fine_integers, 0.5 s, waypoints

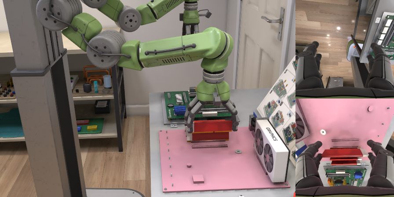R 473 -250 82, 0 7 -100, -100 -7 0, 114, tips 18 -66 147, 18 65 147, -18 71 145, -18 -72 145. L 435 355 169, 0 0 -100, 13 -99 0, 126, tips 18 74 147, 18 -74 147, -18 -74 147, -18 74 147. Base. Camera 368 -1186 588, -8 91 -41, 100 7 -4
47276,-25009,8211,-22642,21067,720,11420,1843,-6551,14692,1842,6469,14677,-1842,7112,14480,-1842,-7160,14467,43516,35530,16878,31342,2084,-61,12610,1842,7401,14657,1842,-7409,14653,-1842,-7409,14653,-1842,7409,14653,0,0,0

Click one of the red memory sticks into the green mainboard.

47826,-13218,11877,-22743,21187,648,11432,1843,-6460,14720,1842,6502,14669,-1842,2599,14780,-1842,-2454,14764,43511,35582,16863,31327,2083,-60,12610,1842,7402,14657,1842,-7409,14653,-1842,-7409,14653,-1842,7409,14653,-9,-10,-3
